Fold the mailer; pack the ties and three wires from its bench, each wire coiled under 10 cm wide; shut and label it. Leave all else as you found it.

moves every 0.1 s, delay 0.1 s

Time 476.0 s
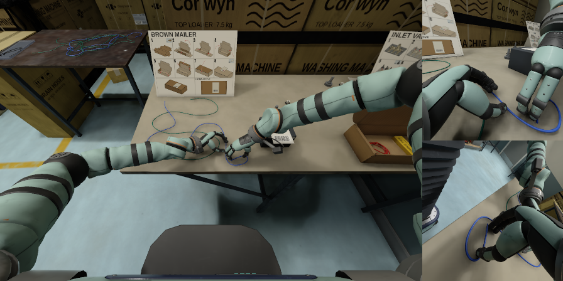C553 R524628328500600501402500479042t513512605i517566605m503566605e588532304 L511628340579560486471517406026t514477603i518440605m504435605e407586291 E500549

R502500501499441500500 L505499497501501500500t499509502i500496501m499501501
R502499501500442499500 L504499497501501500500m499500501
R502499501500442499500 L505500497501501500500
R502499501500442499500e447503510 L504500498
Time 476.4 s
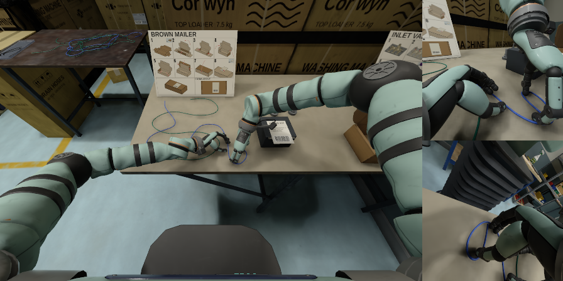C553 R525628329499600501454500411041t513512604i517567605m503566605e575538309 L513627339578561487470518407027t513479604i518440605m504439605e409586291 E500549

R502499501500442499500m501502501 Lm500499501
R502499500500441498500 L501500499500500500500t498503501
R502499499500441498500i501500501m500505501 Lt498504501m499498502
R501499499500441498500i501500501m500505501
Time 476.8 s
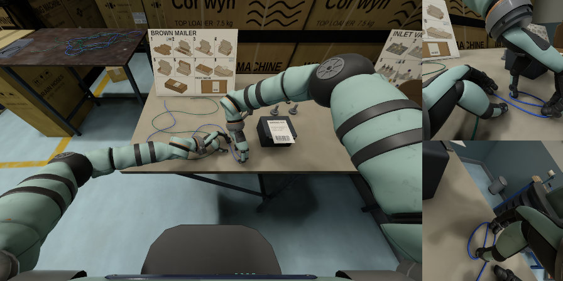C553 R525627329499600500539500408041t513512604i517566605m504564605e555537311 L514627339579560486469519407030t515481604i518439605m504439605e409586291 E500549

R501499499501441499500 Lt497504501
R501499499501441499500t499499500 Lt496504500m500499500
R501499500500441499500t498499500m500503500
R501499500500442499500 Lt496504500
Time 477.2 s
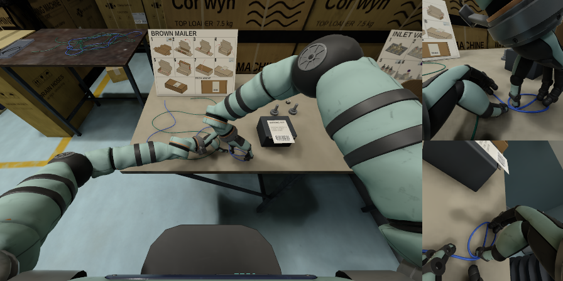C553 R525627329500600500596500471041t514513604i518567606m504567605e544530309 L514627339579560486469519407030t514482605i518439605m503439606e409586292 E500549

R501499499500442500500
R501499499500442500500t497498500i500499499 Lt495504500
R501499498500441500500t497498500e505484496 Lt495505500
R501499498500442500500e520491501
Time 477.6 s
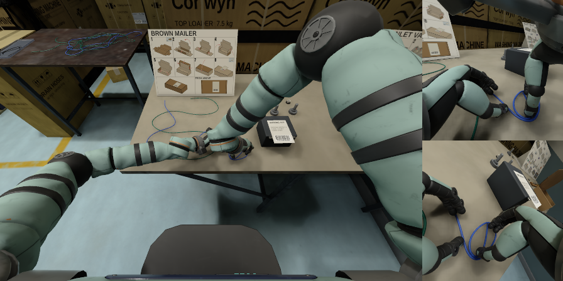C553 R525627329500600500583500555042t513513604i518566605m504568605e539520306 L514627339579560486469519407031t514482605i518439605m503438606e409586292 E500549

R500499499500446500500t498498500m500501500 Lt494505500
R500499498500466500500i500501500m500500501
R501499498501488501500t499498500 Lt494505500m500500499
Rm500499500
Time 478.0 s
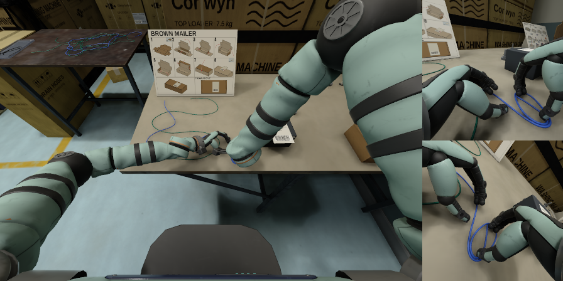C553 R525627329500600500535500594042t511512604i518566605m504568606e545516306 L514627339578560486469519407032t514483604i518439605m503438606e409586292 E500549

R500499500500500500500t500498500 Lt494505500
hold
Rt501498500m500499500 Lt493505500
hold
Rt501499500i500501501
Rt501499500
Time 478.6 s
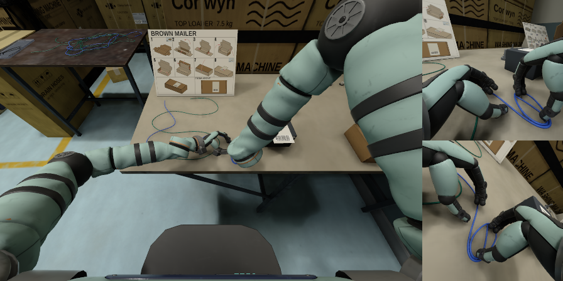C553 R525627329500600500534500594043t512511604i518566605m503567605e545516306 L514627339579560486469518407032t513483604i518439605m503438605e409586292 E500549

R501499500 Lt493505500
hold
Rt500501500
Lt492505500
hold
R501499499500511500500t500505500i500494500m500495500 Lt492506500
R501499500500532500500
R500497500500545500500t500505500m500495500
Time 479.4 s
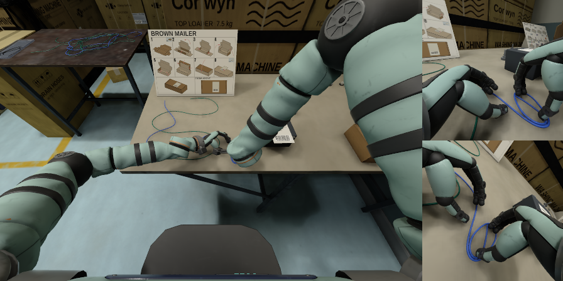C553 R526627329500600500541500591041t513512604i518566606m503566605e545516306 L514627339579560486469518407032t513483604i518439605m503438605e409586292 E500549

R500494499500547500500t500504500i500495499
R500488499500546500500t501515497i500488497m500495498
R500480499500546500500t500501500i500497500m500499500
R501478500500549500500i500504500
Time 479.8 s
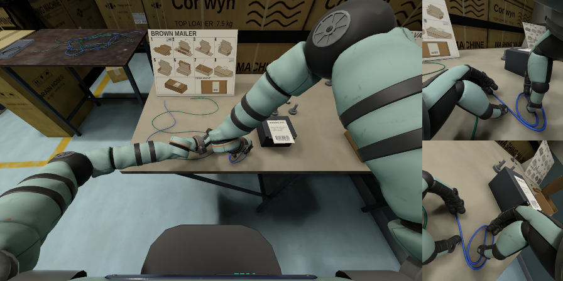C553 R526625329500600500589500545027t513519604i518557605m503560605e543519306 L514627339579560486469518407032t513483604i518439605m503438605e409586292 E500549

R501482503500553500500i500507501m500502501
R501486506500557500500 Lt492506500
R501487506500558500500t500499500
R501487506500558500500
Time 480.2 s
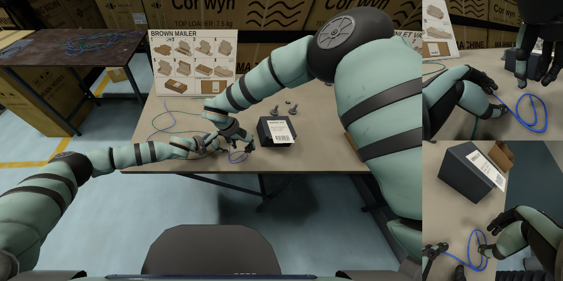C553 R526617331500600500594500467030t513518604i518560605m503560605e546522308 L514627339579560486469518407032t513483604i518439605m503438605e409586292 E500549

R502486506500558500500
R501486506500557501500 Lt491506499
R502487506500557501500
R502490504500558500500
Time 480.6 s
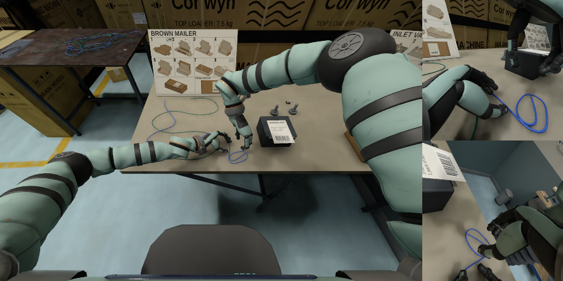C553 R525611334500600500534500406030t513518604i518560605m503561605e555528310 L514627339579560486469518407032t513483605i518439605m503438605e409586292 E500549

R502494502501558500500
R501497500501558500500
R501498499501558501500
R501499498501558501500
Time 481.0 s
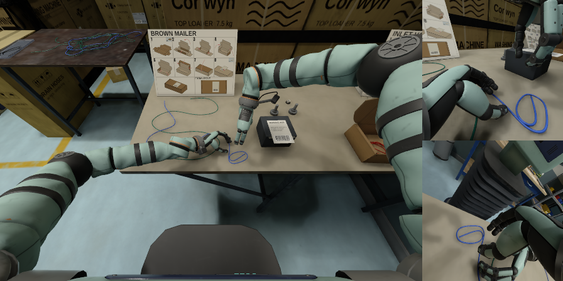C553 R525608335501600500449501414030t513518604i518560605m504561605e574529308 L514627339579560486469518407032t513483604i518439605m503438605e409586292 E500549

R500499498501559501500e538486481 Le501501500
R500498498500545502500
R499498498500522502500
R499499499 Lt492506500
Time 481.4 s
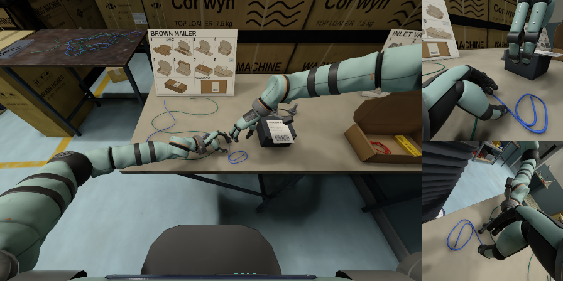C553 R525608336500600499402500478030t513518604i518560605m504561605e590524301 L514626339578560486469518407032t512483604i518439605m503438605e409586292 E500549

R499499499501500500500
hold
L500501499501500500500
hold
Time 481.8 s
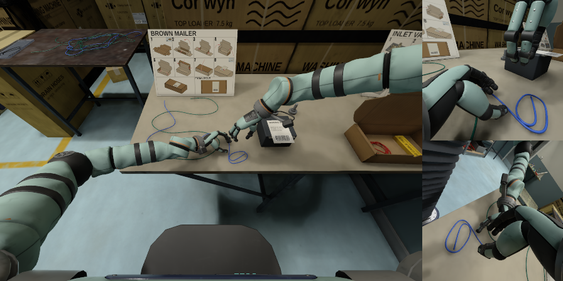C553 R525608335500600500401500483030t513518604i518560605m504561605e591523300 L514626339579560486469519407032t512483604i518439605m503438605e409586292 E500549

Lt492505501
hold
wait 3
R499510493500516500500t500503500i500497500m500497500 L500502499502501500500t492506499
R498521487500532500500t500505500i500495500m500495500 L501501498503502500500
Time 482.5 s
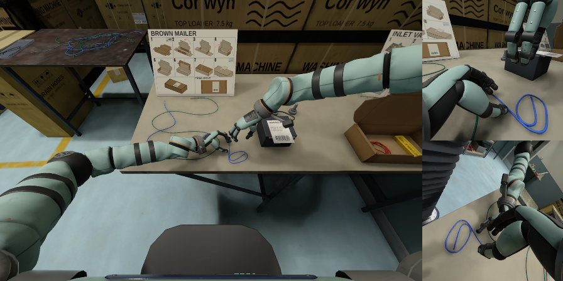C553 R525608335500600500401500483030t513518604i518560605m504561605e591523300 L514626339579560486469519407032t512483605i518439605m503438605e409586292 E500549

R497524484500538500500m500495500 L501501498504503500500
R496522484500538500500t500504500i500495500m500495500 L501501498504503500500
R497518487501538500500t500504500m500496500 L500501499503501500500
R499515490501536500500t500502500m500499500 Lt493506499
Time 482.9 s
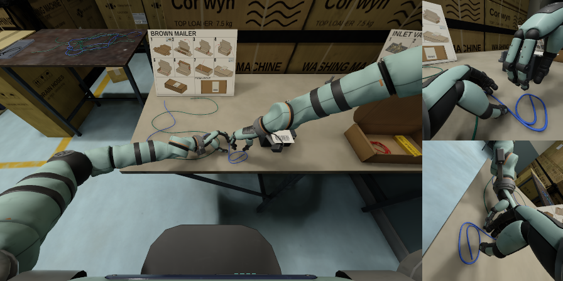C553 R524618330500600499406500534020t513523604i518555605m504555605e587518301 L514626339578561486466523409032t512483605i518439605m503438605e409586292 E500549

R500516494501523500500t501511497i499493498m500496498e482506509
R500517498501504500500t500497500i500504500m500504500e502517506
R500511500500478500500t500490500i500511500m500510500e518523501
R500504500500456500500t499483501i500516501m500514501
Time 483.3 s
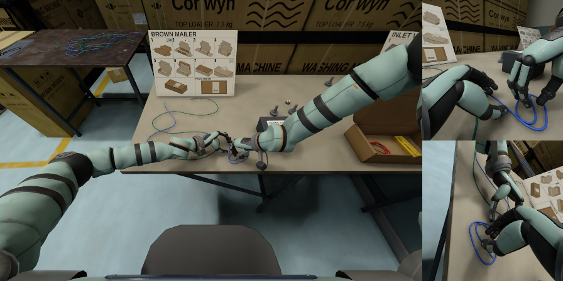C553 R524626327500600500422500562010t513529603i517551604m504553604e580520304 L515626339579560486466524409033t512484604i518439605m503438605e409586292 E500549

R503499501500446499500i500512500 Lt493505500
R505499501500444499500m500507500e520538498 Lt493504500
R504499501500444500500t500494500m500506500
R501500501500444500500t500494500
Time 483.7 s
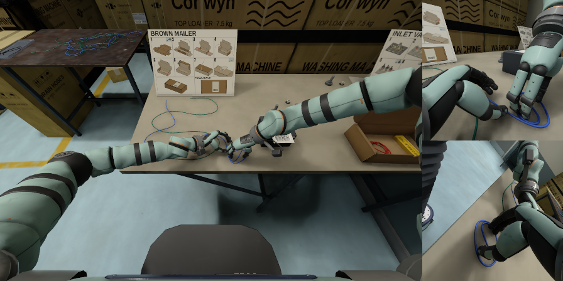C553 R524627328501600500400501493037t512516604i517567605m503564605e591533302 L514626339578561486466524409033t512484604i518439605m503438605e409586292 E500549

R500499501500444500500t500494501m500505501
R500499501499444500500t500494501 Lt493503500
R500499501500444499500i501500501m500505501
R501499501500444499500
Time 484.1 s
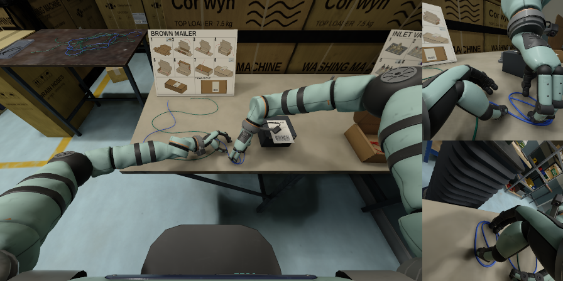C553 R525627328499600500439499421042t513512604i517567605m503566605e579541308 L514626339578560486466524409033t513484604i518439605m503438605e409586292 E500549

R501499501500444498500i500499500
R500499501500444498500t500497500
R500499501500444499500m500503501
R501499500501444499500t500499500i500499500m500502501e461484498
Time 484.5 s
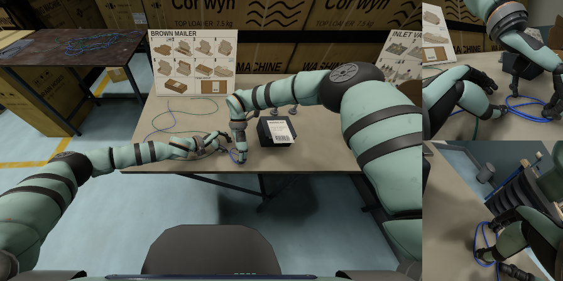C553 R525627329499600500518500402044t513511605i518567605m503568605e560540311 L514626339578560486466524409032t513483604i518439605m503438605e409586292 E500549

R501499499501443499500t500505500i500497500m500499500
R501498499501443499500t500510499i500494500m500498500 Lt493503500
R500498500500444499500m500497500
R501499500500445499500t499498500i500503500m500501500
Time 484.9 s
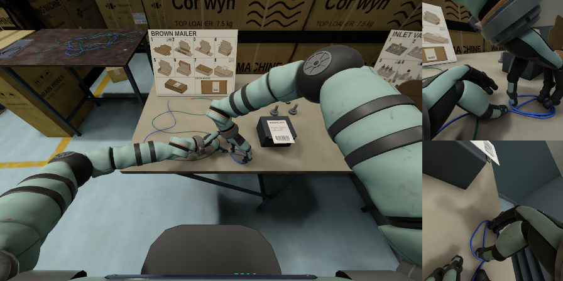C553 R525627329499600500586501449038t513514605i518564605m503566605e547532310 L515626339579560486466524409032t513483604i518439605m503438605e409586292 E500549

R501499499501445499500t499494500m500501500
R500498499501445500500t499492500i500506500
R500498499500445500500t498492500i500505500
R500499499500445499500i501505500
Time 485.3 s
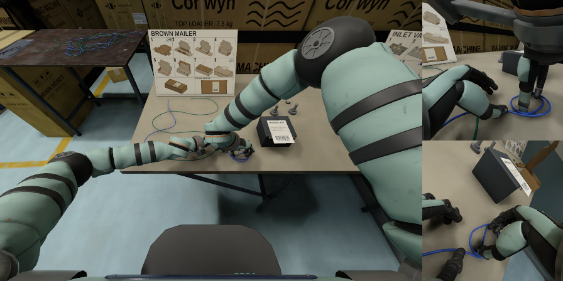C553 R525627329500600500595500530037t514515604i517564605m503566605e541523307 L514626339579560486466524409032t513483605i518439605m503438605e409586292 E500549

R500499499500445500500t496493500i501505500
R501499498500449500500
R502500497500468500500t494493500m500501500
Rt494493500
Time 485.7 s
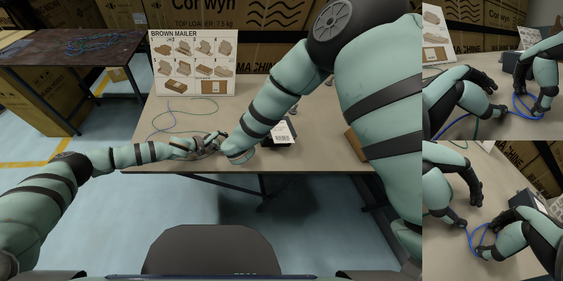C553 R525627330500600500543500590040t516513604i518567605m503566605e542515305 L515626339579560486466524409032t513483605i518439605m503438605e409586292 E500549

R501500499t493493500
hold
R501500499500504501500t495499501i500499501m500498501
R502500500500522501500t498503500i500496500m500495500
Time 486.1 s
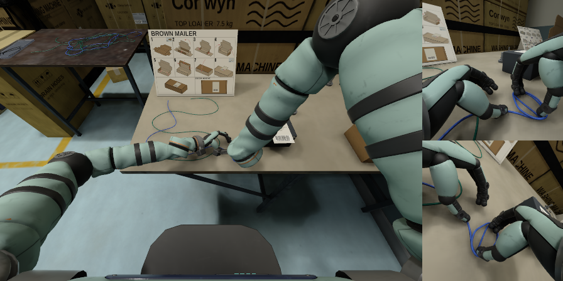C553 R525627329500600500534500594041t514513604i518567605m503567605e543514305 L514626339579560486466524409032t513483605i518439605m503438605e409586292 E500549

R502499500501541500500t499504500i500495500e500513505
R501496500501548500500i500495500m500496500e505517507
R501492500500548500500t502510498i500494499m500497499e506515506
R500485500500547500500t502520495i499487497m500493498
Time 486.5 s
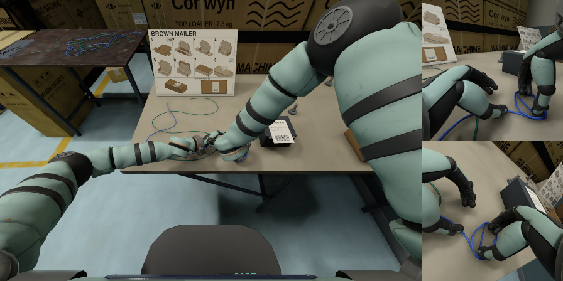C553 R525626329500600500574500567033t512517604i518563605m503562605e543518307 L514626339579560486466524409032t513483605i518439605m503438605e409586292 E500549

R500479500500547500500t500501500i500498500m500499500
R501479502500552500500t500494502i500503501m500501501
R501484505500556500500
R501486506500558500500t500494501
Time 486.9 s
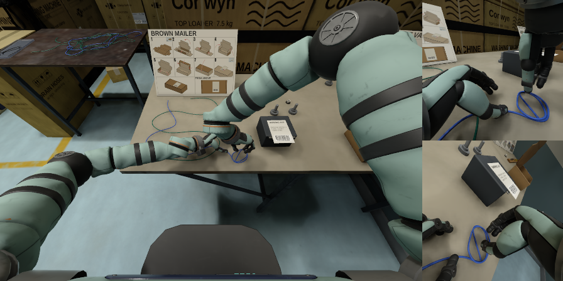C553 R525619330500600500600500500022t513524603i518557605m503559605e545521308 L514626339578560486466524409032t513483605i518439605m503438605e409586292 E500549

R501487506500559500500m500501500 Lt494503499
R501487506500558501500
R502487506500558501500
R502487506500558500500
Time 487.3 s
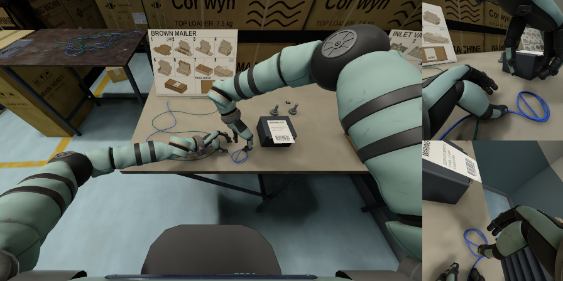C553 R525613332500600500563500422030t513518604i518560605m503561605e551527310 L514626339578560486466524409032t513483604i518439605m503438605e409586292 E500549

R502488505500558500500 Lt494502500
R502491503501558500500
R501495501501558501500e545499493
R501497500500558501500e548498488
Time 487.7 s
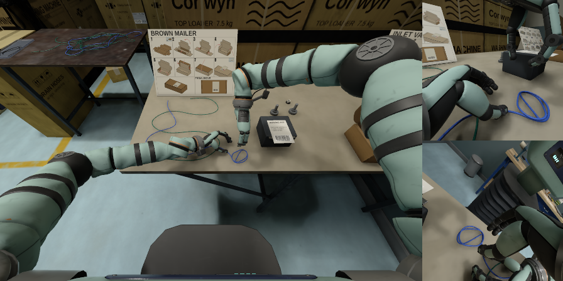C553 R525609335501600500480500402030t513518604i518560605m503561605e567530309 L514626339578560486466524409032t513484604i518439605m503438605e409586292 E500549

R501498499500559501500 Lt494501500
R501499499501559501500
R500499498501555501500e533485482 Le502502500
R500498498500534501500
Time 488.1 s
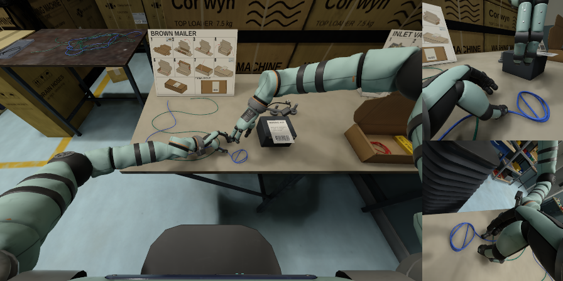C553 R525608335501600500411501454030t513518604i518560605m503561605e587528303 L514626339578561486466524409032t513483604i518439605m503438605e409586292 E500549

R499498499500512501500
R499499500501502501500
hold
Lt495501501
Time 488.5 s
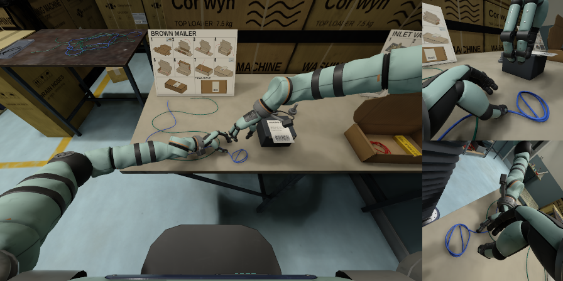C553 R525608335500600500401500483030t513518604i518560605m503561605e591524300 L514626339578561486466524409032t513483604i518439605m503438605e409586292 E500549

R500500498500504500500t500503500i500498500m500497500
R501505496500524500500t500505500i500495500m500495500
R502511493500546500500t500505500m500495500
R501514491500556500500t500505500i500495500m500495500
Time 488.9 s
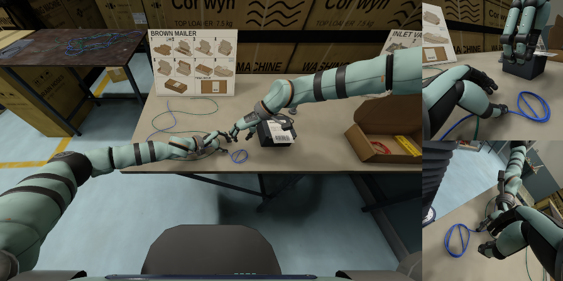C553 R526609335500600500400500499026t513520604i518558605m503558605e593522299 L514626339578561486466524409032t513483605i518439605m503438605e409586292 E500549

R501513491500558501500t500504500i500495500m500495500e450461506 Lt494501499
R503512493501559501500t500504500e453480509
R505513494501559499500t500502499m500499499e472503511 Lt495502499
R506515493501559498500t501511497i500493498m500496499e492525514
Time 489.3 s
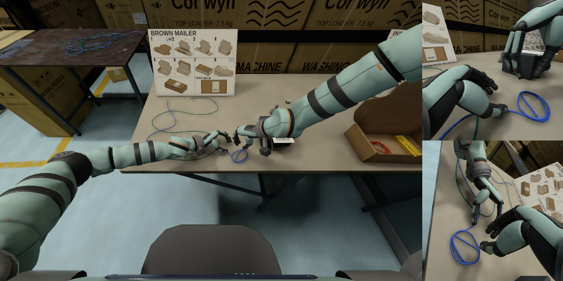C553 R526616332497600499434499575015t513525604i518552605m503553605e578509301 L514626339578560486466524409031t513482605i518439605m503438605e409586292 E500549

R506515492500559498500t500501500i500499500m500499500e502542516
R505511493499558498500t500507498i500495498m500497499e499547516 Le501500500
R502507495499554499500t499496502i500503501m500501501e482534514
R500510495500534499500e478520510 Lt494503500e503499498
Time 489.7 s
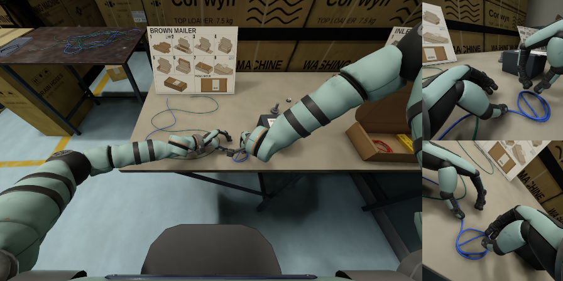C554 R528621329499600500517500599007t513530603i518549605m503550605e576523306 L514625338578561486466524409031t513482604i518439605m503438605e408585292 E500549

R499516496501508499500t500492502i500507502m500505501e493521505
R499510499501478499500t500489500i500511500m500510500e525522497
R499505499500455500500t500485500i500515500m500513500e543514490 Lt495503500
R500501499500446500500i500513500m500512500e543500486
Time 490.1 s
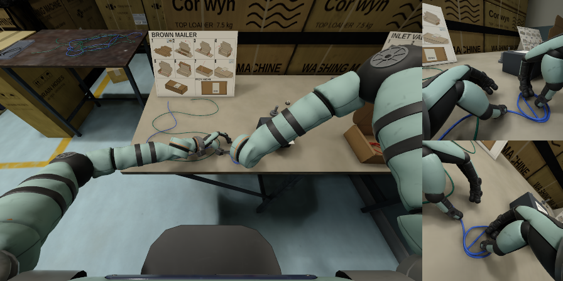C553 R528628329500600500532500595018t513524605i518554606m503555605e576534308 L515627339579560486466524409031t512482604i518439605m503438605e410587292 E500549

R499500500500443500500t500490500i501513500m500509500
R498500500500442501500t499489500i501511500m500509500e525487486
R498500499500442501500t498488500i501508500m500508500 Lt496504501
R499500498499442500500t497486500m500508500
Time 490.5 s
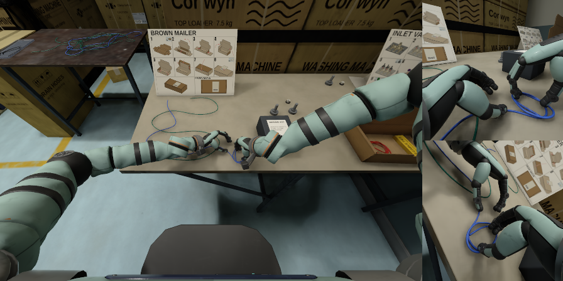C553 R527627329500600501452500588033t515519604i517567605m504563605e590530302 L514626339578561486466524409031t513482604i518439605m503438605e409586292 E500549

R499500499499442500500t497485500m500508501
R500500499499442500500t498484500 Lt495504500
R500500498499443500500t498484501i502502501e483507509
R500500497499443499500t499483501i503501501
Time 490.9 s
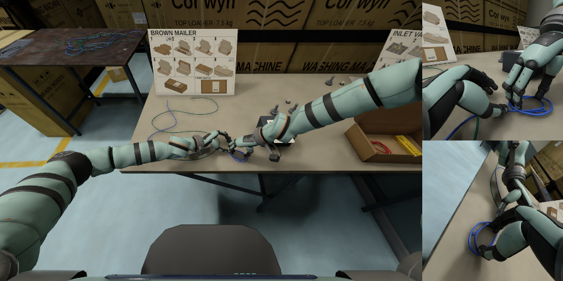C553 R526626329500600501402500520038t513517603i516569605m504566604e588525302 L514626339578561486466524409032t514483605i518439605m503438605e409586292 E500549

R500500497499442499500t500498501i502498501m500501501
R499501497499442499500t501512499i502492500m500495500
R499501498499443499500t502525496i501486498m500491499 Lt493499499
R500500498499443499500t502529493i501483497m500490498 Lt492499499
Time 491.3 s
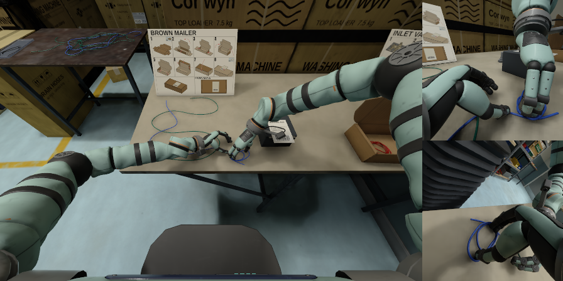C553 R525626329499600501420500440044t513511605i516568606m504567605e577531307 L514626338578560486466524409035t515486605i518439605m503438605e409586292 E500549

R500500498500442499500t501518496i501488498m500492499 Lt492498499
R499499499500443499500t498483502i501510501m500506501e460510504 Lt492498499
R499498500500443498500t498477504
R499498500500443499500t498480503 Lt492498499
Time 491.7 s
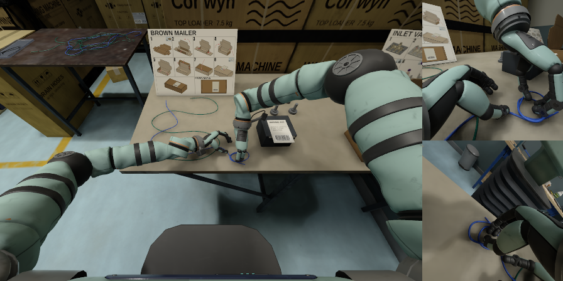C553 R525627329499600500493500400012t514532601i517555604m504559604e560536311 L514626339578561486466524409034t514485605i518439605m503438605e409586292 E500549

R500499499500443499500t498483502i501510501m500507501e471496498
R501499499500443499500t498485501i501509501m499507501 Lt492497500
R501499499500443499500t498487501i501508501m499508501 L500500500
R501499499500443499500t498489500m500509501
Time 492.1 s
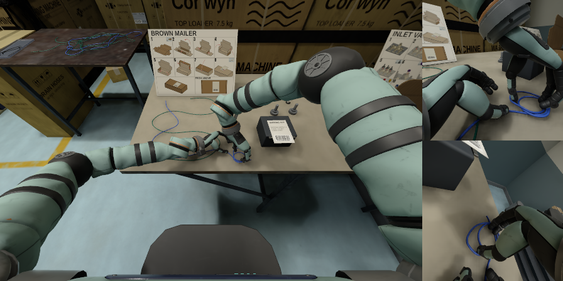C553 R525627329499600500571501429036t514515604i518565605m504562604e547533310 L515626339579560486466524409033t514484604i518439605m503438605e409586292 E500549

R501499499500443499500m500509501 Lt492497499
R501499499500443499500i500503500m500508502
R500499499500443500500t496495500m500508502
R501500497500443500500t492496500i500501500m500509502 Lt491497499
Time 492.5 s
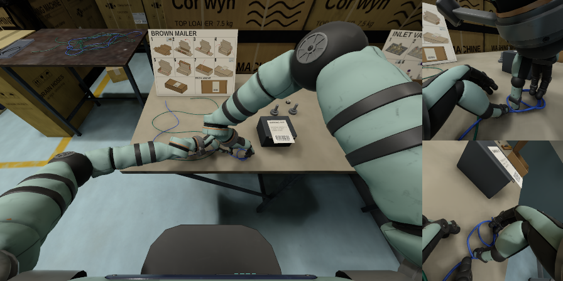C553 R525627330500600500600500507045t518509605i518570606m503565604e540524307 L515626339579560486466524409033t514484605i518439605m503438605e409586292 E500549

R502500496500443500500t489496500i500499500e507486497
R501500498500444500500t493498499e513488499
R501500500500448500500t496499500i500498500 Lt492499499
R501500499500467500500t498500500i500498500
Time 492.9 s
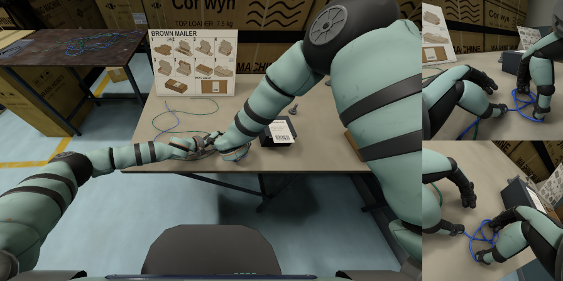C553 R525627330500600500560500580049t510508605i518569606m503569606e541516306 L514626339579560486466524409031t513482605i518439605m503438605e409586292 E500549

Ri500498500m500502500
R500499499500498501500t501501500m500501500 Lt493500499
R500499500m500499500
Rt502501500m500498500 Lt493501499
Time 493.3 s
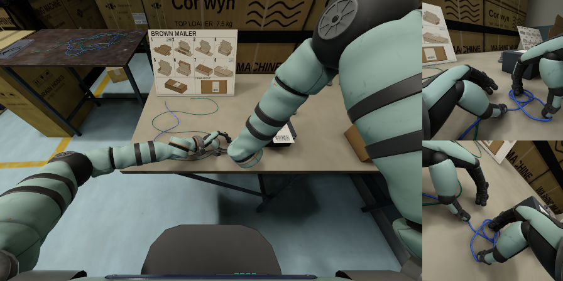C553 R525627329500600500534500594048t509509605i518567606m503572606e543515305 L514626339578560486466524409030t513482604i518439605m503438605e409586292 E500549

Rt503502500m500497500
hold
Rt502502500m500497499
R501499501m500497499 Lt494501500
Lt494502500
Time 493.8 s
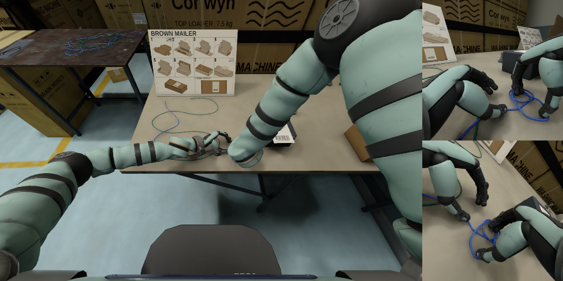C553 R525627329500600500534500594044t512511605i518567606m503568606e543515305 L514626339578560486466524409031t513482604i518439605m503438605e409586292 E500549

hold
hold
R500499499500521500500t500505500i500495500m500495500
R500499500500542500500e497512504
R500496499500548500500i500494500m500495500e505518507 Lt494502500
